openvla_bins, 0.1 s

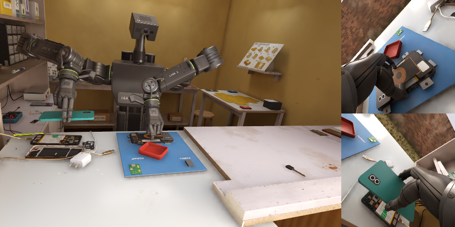R -347 3 738, -18 95 27, 30 31 -90, 72, tips 13 -2 105, 19 82 105, 6 82 105, -9 36 47, -19 35 43. L -83 94 852, -11 94 31, -31 -33 89, 28, tips 13 -11 91, 13 -66 91, 5 -36 59, -8 -34 53, -18 -33 47. Base. Camera 375, 12 -94 -31

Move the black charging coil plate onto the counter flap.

128 128 128 128 128 128 180 128 128 128 128 128 128 128 128 128 128 128 128 128 128 128 128 127 128 128 128 128 40 128 128 128 128 128 128 128 128 128 128 128 128 128 128 128 128 128 128
